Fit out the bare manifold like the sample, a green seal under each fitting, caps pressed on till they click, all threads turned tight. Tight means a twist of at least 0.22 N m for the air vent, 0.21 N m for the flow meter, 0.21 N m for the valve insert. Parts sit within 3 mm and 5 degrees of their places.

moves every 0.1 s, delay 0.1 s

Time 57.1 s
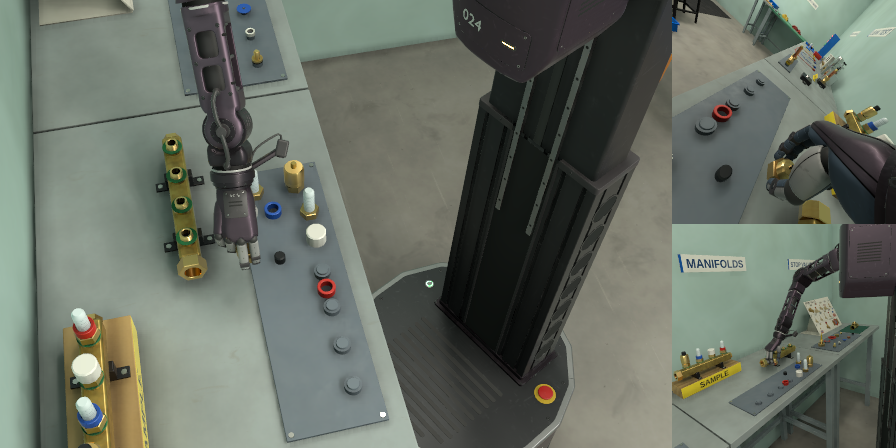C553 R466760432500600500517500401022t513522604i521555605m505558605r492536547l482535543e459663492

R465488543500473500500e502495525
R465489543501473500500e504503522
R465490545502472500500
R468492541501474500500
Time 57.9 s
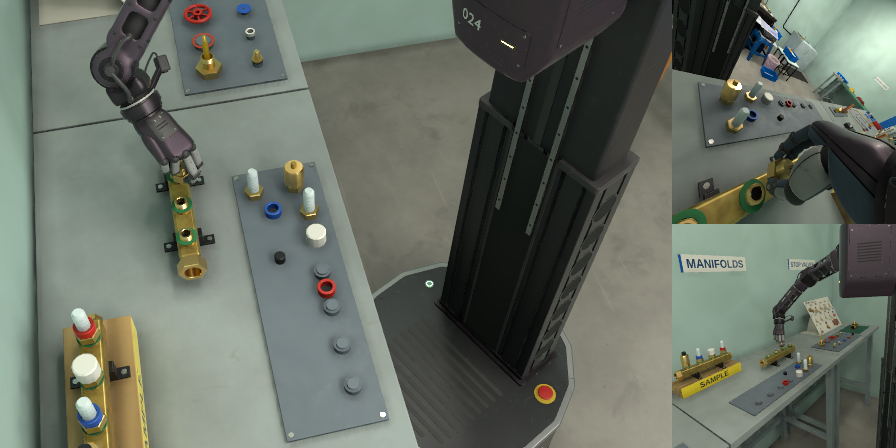C553 R439752465499600499578500437022t513522604i521555605m505558605r492536547l482535542e460663502

R493501510501491500500
R496503505500494500500
R499505502
R501506500
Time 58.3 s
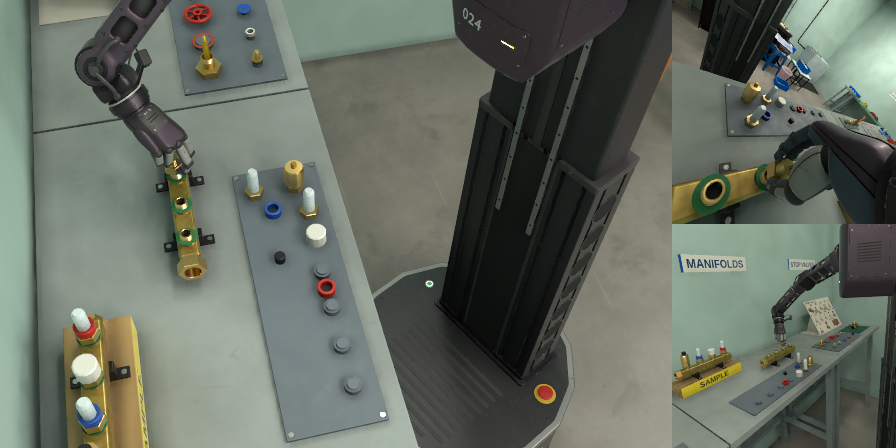C553 R435754469500600499585500447022t513522604i521555605m505558605r492536547l482535542e461668497

R502506500
R502504499
R502504499
R501504499
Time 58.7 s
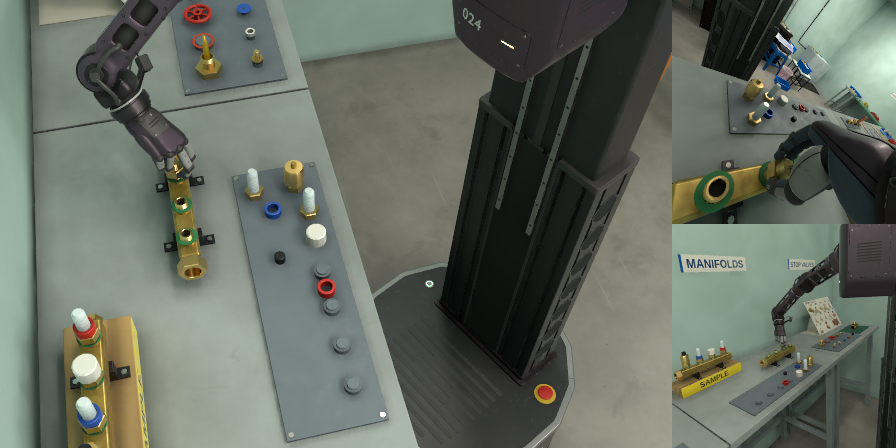C553 R435756469500600499584500446022t513522604i521555605m505558605r492536547l482535542e462670495

R501504500
R502504500
hold
hold
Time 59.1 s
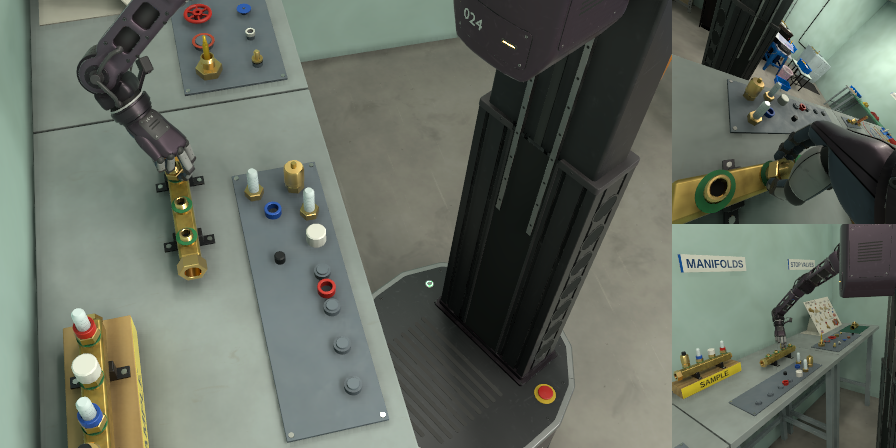C553 R435757469500600499584500446022t513522604i521555605m505558605r492536547l482535542e462671494

hold
R501502499501523500500
R501502499501546500500
R501502500500557501500
R501502500499558501500
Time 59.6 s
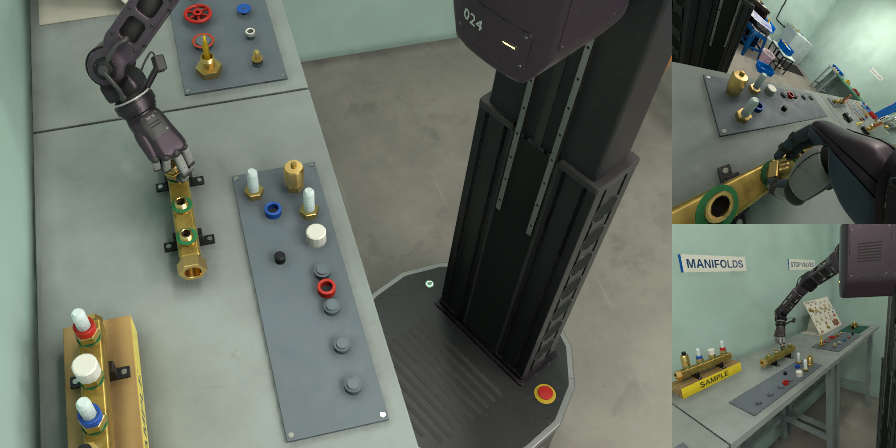C553 R435757469500600501564501423022t513522604i521555605m505558605r492536547l482535542e462668503

R500501499499559500500
R499500498500560500500
R498500499500559500500
R499500500500559500500
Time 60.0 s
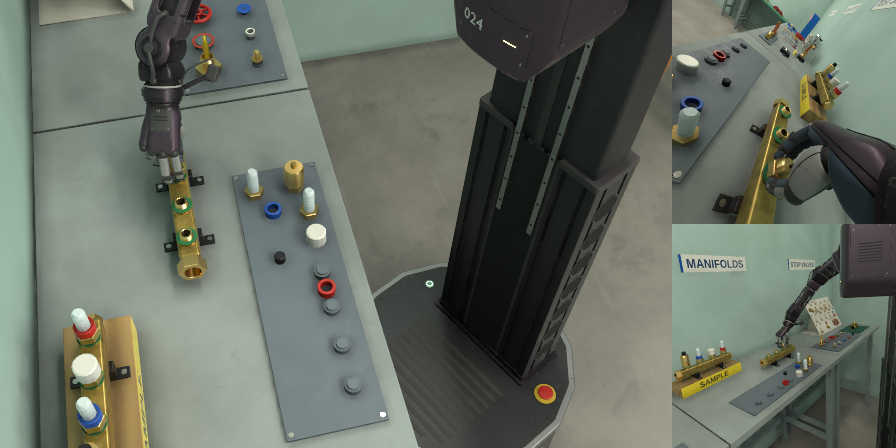C553 R436757468500600501486500401022t514522604i521555605m505557605r492536547l482535542e466661520

R499500500500558500500e507507510
R499500500500558500500
R499500501500558500500
R500500501501557500500e496515482
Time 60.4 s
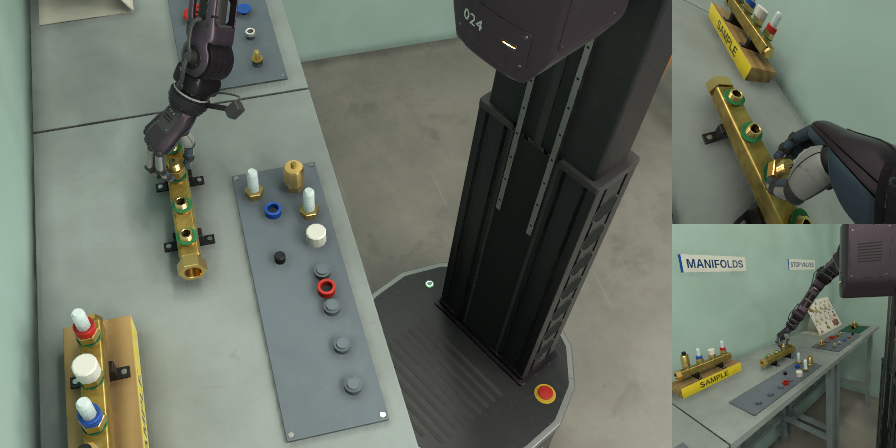C553 R436757468501600500416500446022t514522604i521555605m505557605r492536547l482535542e468663524

R500500501501557500500
R500500502501558501500e493516469
R501500502501558500500
R502500502501557500500e490506459
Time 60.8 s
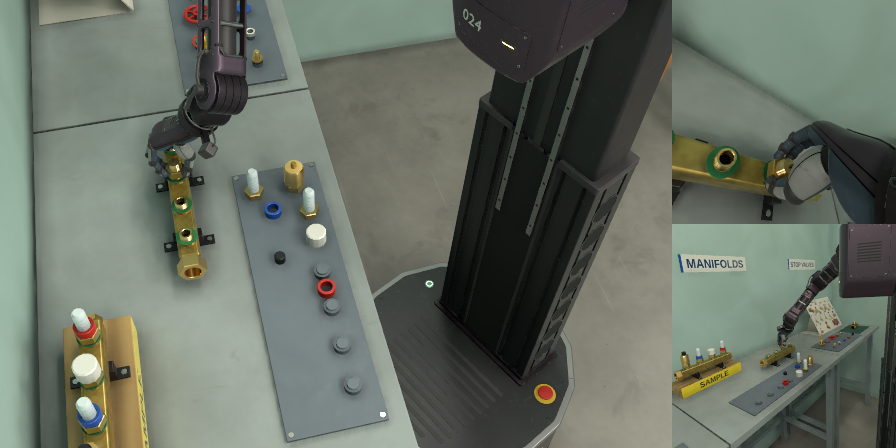C553 R435757468501600499403501526022t515522604i521555605m505557605r492536547l482535542e466670514

R503500501501557499500e485491450
R502500501501558500500e486485447
R502499501501558500500t497516495i497492498e492489453
R503499501501554500500e497495463
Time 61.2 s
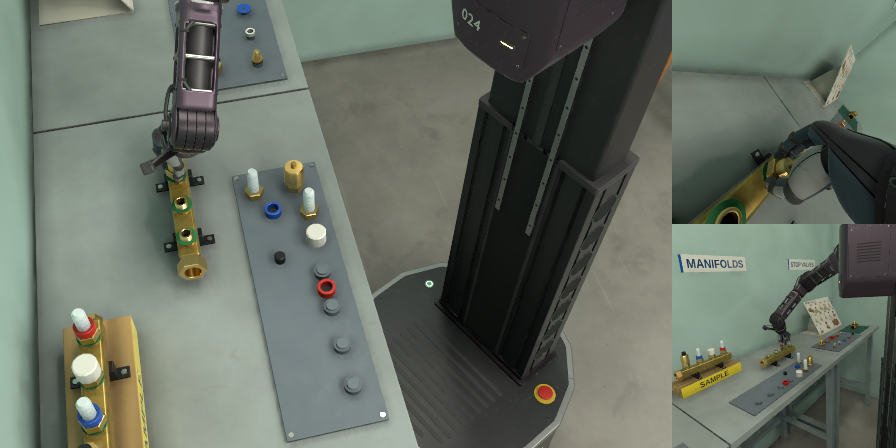C553 R435757468500600499454501589022t515522604i521556605m506557605r492536547l482535542e461669495

R503499500500535500500
hold
hold
hold
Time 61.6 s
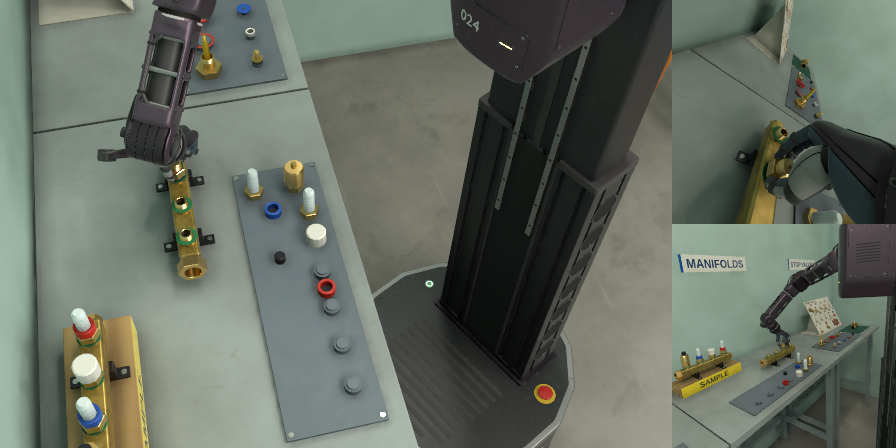C553 R435757469500600500505500600022t515522604i520556605m505557605r492536547l482535542e461668486

Rt498508498i499496499m500495499e499497497
R503499500500497500500t500499500i500499500m500499500
R502499500500494500500t500498500i500502500m500502500
R502499500499489500500t499496500i500504500m500504500e498494500
